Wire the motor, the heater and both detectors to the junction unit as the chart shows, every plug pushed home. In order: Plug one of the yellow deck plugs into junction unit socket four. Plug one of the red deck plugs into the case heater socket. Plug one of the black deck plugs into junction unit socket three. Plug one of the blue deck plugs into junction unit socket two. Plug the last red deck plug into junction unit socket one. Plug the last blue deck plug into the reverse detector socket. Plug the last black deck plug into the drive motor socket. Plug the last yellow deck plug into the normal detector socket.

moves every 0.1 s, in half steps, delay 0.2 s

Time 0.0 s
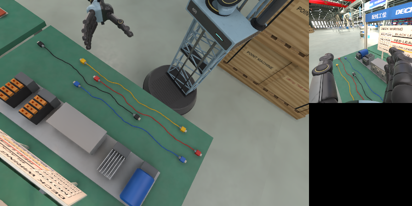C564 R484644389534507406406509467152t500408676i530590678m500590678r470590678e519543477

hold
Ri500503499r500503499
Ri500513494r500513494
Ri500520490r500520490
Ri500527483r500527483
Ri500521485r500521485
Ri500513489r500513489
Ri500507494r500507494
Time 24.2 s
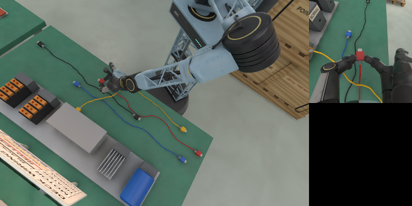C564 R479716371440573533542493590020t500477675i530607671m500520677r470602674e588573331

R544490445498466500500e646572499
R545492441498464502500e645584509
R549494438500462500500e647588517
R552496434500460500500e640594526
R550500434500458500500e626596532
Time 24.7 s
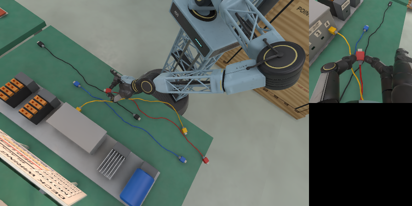C564 R489714358434573516517494598020t500477675i530607671m500520677r470601674e624589330

R550506436498458500500
R550508436498458500500
R550510436498460500500
R548514435498460500500
R548518435498458500500
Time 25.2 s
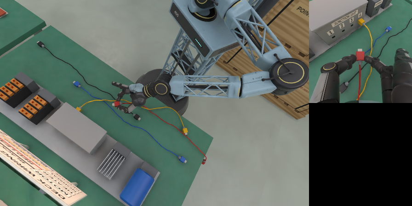C564 R504714340433574490479494598020t500477675i530607671m500520677r470601674e653611338

R547520437498458500500
R547520437498458500500
R544522435498458500500e526558527
R541526430500458500500
R531528428500462498500e490522498
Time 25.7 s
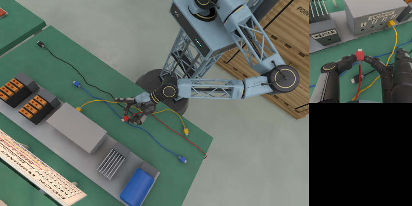C564 R517718323441574467446494584020t500477675i530607671m500520677r470601674e667630348

R512530429500466498500e469510480
R495526436498474498500e453492467
R487520455498482498500e456492470
R488510476498490500500e467490478
R490506490498494500500e478498486
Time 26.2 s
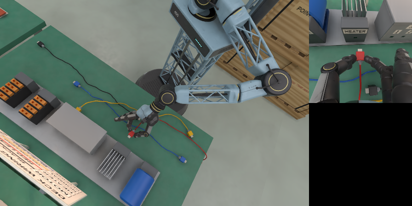C564 R524725305454574451423494564020t500477675i530607671m500520677r470601674e665636347

R495504495e489502494
Re494506499
hold
hold
R498500500
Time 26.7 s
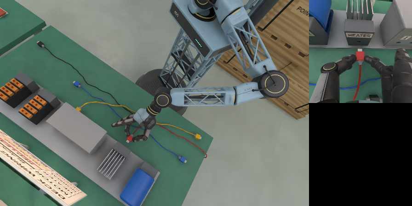C564 R522727301457574448420495560020t500477675i530607671m500520677r470601674e660635344

hold
hold
hold
R494500489498498502500
R490504478495498505500
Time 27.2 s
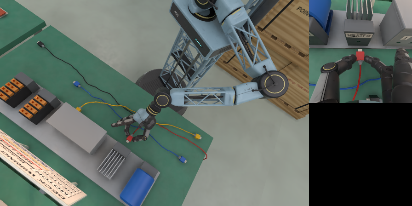C564 R522727301457574448420495560020t500477675i530607671m500520677r470601674e660635344

R486504473495500505500e494512499
R490502478495500505500e491498494
R491500482e487492492
R490502486e491498494
R492498486e491498494
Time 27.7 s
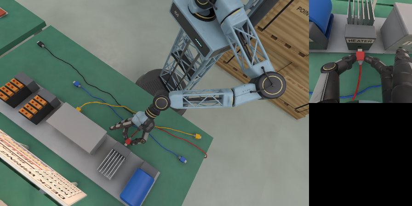C564 R520727297455571446420494559020t500477675i530607671m500520677r470601674e658637343

R492500488e491498494
Re494500497
hold
hold
hold
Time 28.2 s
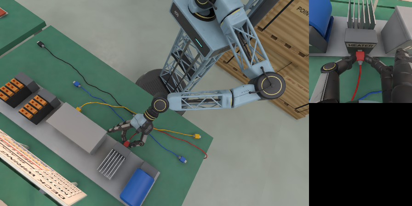C564 R518727294455570445420494559020t500477675i530607671m500520677r470601674e656636342

hold
hold
hold
R496500497
R493500491
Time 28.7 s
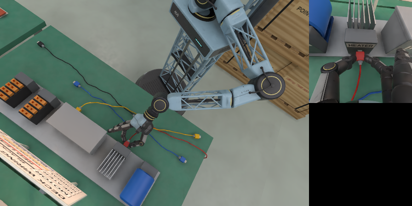C564 R518727294455570445420494559020t500477675i530607671m500520677r470601674e656636342

R490502486
R487504483
R485504481
R487504482
R487506482
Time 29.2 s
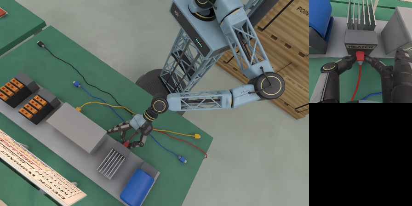C564 R517727293455570445420494559019t500477675i530607671m500520677r470601674e655636341

R487506482
hold
R492504488
R495502495
R498502500
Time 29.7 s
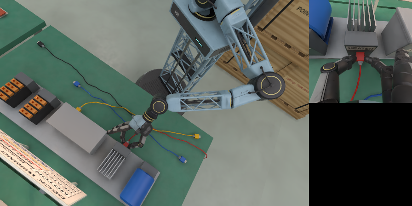C564 R517727292455571446420494559019t500477675i530607671m500520677r470601674e654635341

R498502502
R498502502
hold
hold
hold
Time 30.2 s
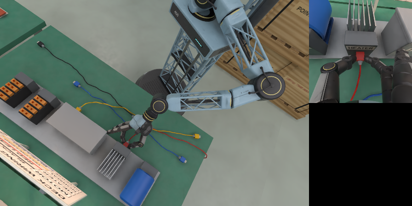C564 R517727292455570445420494559019t500477675i530607671m500520677r470601674e655636341

R500500500t500511496m500482493
Rt500501500i500501500m500498500
Rt500499500m500501500
R500498500500498500500
R503494507502494498500t500499500i500501500
R506488513502488498500t500501500i500499501
R512480524500478500500t500497499i500499501m500502499e494502497
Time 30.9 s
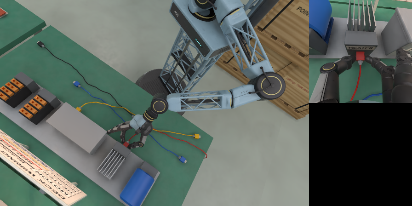C564 R517727292455570445420494559024t500475676i530607671m500522678r470601674e655636341

R517474533500470500500t500499499m500501499e485494491
R515470543500466500500t500495500i500505496m500505500r500507496e477502490
R514472549502462498500t500498501i500512491m500503501r500513491e469516489
R510478557502460498500t500496501i500510493m500505501r500517488e452516482
R506482558500458498500i500516487r500515489e432496468
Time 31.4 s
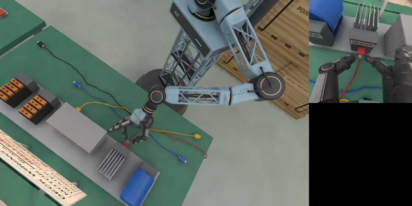C564 R520722299466571438410494543028t500473675i530606671m500524677r470603673e653635340

R498490559500458498500t500496500i500511491m500504500r500511492e413492463
R494496560500458498500t500498500i500509492m500502500r500506495e401490461
R492498557500458498500t500497500i500508493m500503500e397494464
R492500557501458496500i500505496r500502498e388498468
R490500557503458496500t500498500i500505496m500502500e391498473
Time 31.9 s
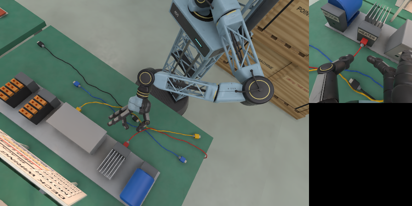C564 R522718313488572432401492510038t500468676i530619662m500529678r470622659e638636334

R490500555502460498500i500502498e394496480
R491500551502460498500t500498500m500502500r500503497e399496485
R491500549500462498500e407498488
R495500532500474498500t500499500m500501500e429480490
R498500514500488498500e449454489
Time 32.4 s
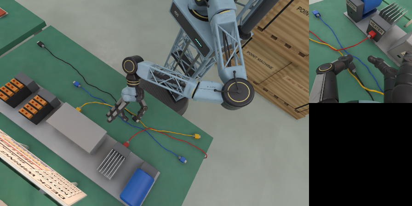C564 R520718326511573432403492476043t500466676i530623658m500532678r470622660e614635328

Re463440490
Re465438492
Re466440494
Re464436496
Re466440498
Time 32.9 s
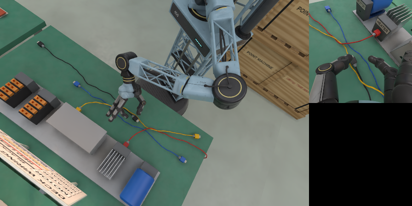C564 R520718330519572434407493465045t500465676i530623659m500533678r470622659e601625325

Re464440498
R502500502e463438502
Re463442504
Re462442506
Re458442509
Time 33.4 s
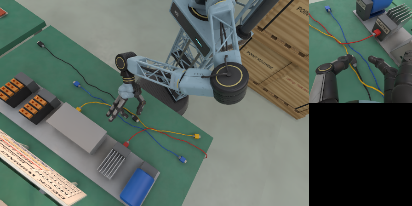C564 R520718330519572434407493465045t500465676i530623659m500533678r470622659e591610325

R500500500502500498500e460440509
Re459444511
Re459446513
Re459448515
R502500500e458448517
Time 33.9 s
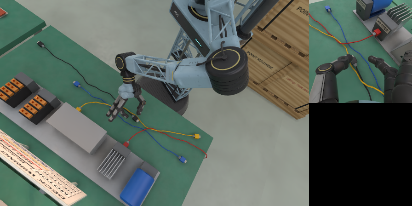C564 R520718330519573434407493465045t500465676i530623659m500533678r470622659e581596327

Re458448519
Re456450521
Re455454523
Re453454524
Re453456526
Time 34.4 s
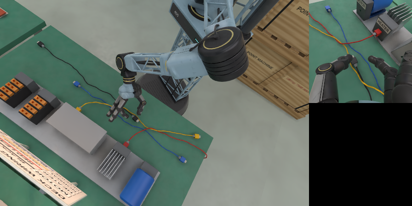C564 R520718330519573434407493465045t500465676i530623659m500533678r470622659e570583331

Re452458528
Re454460529
R501500508500492500500t500499500m500501500e457472525
R500506524500478500500e459500515
R500514533502468500500e469524505
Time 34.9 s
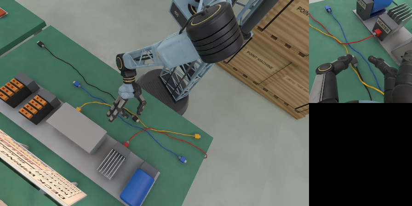C564 R520718330519573434407493465045t500465676i530623659m500533678r470622659e558573338

R504524525502468498500e478536496
R508526510502474498500e491536492
R508522499500482500500
R505512497500488500500
R502506498500494500500
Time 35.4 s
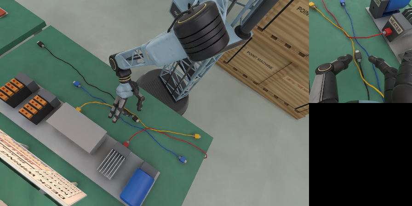C564 R521722336533573440416493446046t500464676i530623659m500534678r470622659e552577339

R500502498500496500500
hold
R500500500
hold
hold
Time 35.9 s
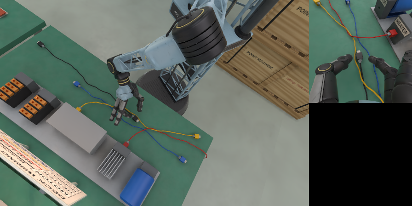C564 R521724335536573442420493440046t500464676i530623659m500534678r470622659e551579338

hold
R501514496t500501500i500502498m500499500r500503498
R504530490500498500500t500505499i500501499m500493499r500501499
R504542489t500502500i500502498m500499500r500502498
R504542490m500499500e497540491
R503536494500500500500t500505499i500501499m500493498r500498501
R504530499t500501500i500503497m500499500r500501499
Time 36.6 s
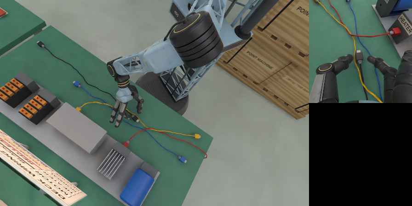C564 R522729333537573443421493440040t500467676i530622660m500530678r470623658e550583337

R500518498500500500500t500504500m500497501r500501499
R500512500t500506500m500496501
Rt500509500m500492500
Rt500511500m500489500
Rt500502500m500497499
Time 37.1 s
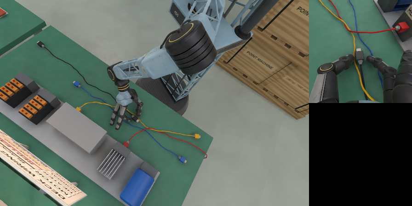C564 R522736333538573443421494439033t500470676i530621660m500527678r470624657e549589336

R498500500t500509497i500501499m500485495r500495504
R498488500t500518493i500497502m500472488r500493506
R498472502t500522491i500494505m500468485r500492506
R497460504t500517494i500493506m500476490r500492506e512468502
R497462504t500511497i500494504m500485495r500492506
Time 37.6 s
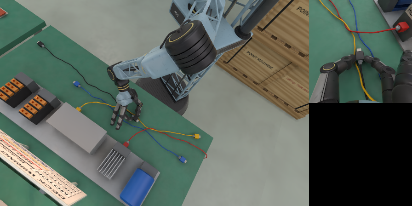C564 R522735333538573443421494439021t500475676i530619662m500519677r470621660e549588337

R498472502t500510497i500495503m500486495r500492505
R498484502i500495503r500492505
Ri500494504r500492505
Ri500493504r500492505
Ri500495503r500492504
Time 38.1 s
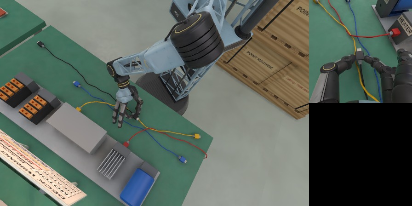C564 R522728333537573443421493439021t500475676i530608670m500520678r470608669e551582337

Ri500498501r500492504
R500498500i500498501r500494503
hold
hold
R500498500
